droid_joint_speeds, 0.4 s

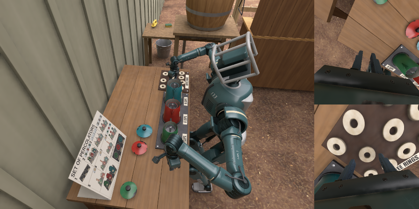R joints 104 87 -120 106 -94 74 -130, 365 -463 46, 0 0 -100, -51 -86 0, 69. L joints 121 91 -102 116 -82 107 -132, 330 429 223, 1 0 -100, 36 -93 0, 24. Torso joints 369. Base. Camera 347 860 1103, 8 -69 -72, -99 -12 0

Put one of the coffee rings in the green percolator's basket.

[-0.15, -0.07, -0.07, -0.08, -0.03, -0.22, 0.00, 0.37, 0.00, 0.00, 0.00, 0.00, 0.00, 0.00, 0.00, 0.78, 0.000, 0.000, 0.000, 0.000]
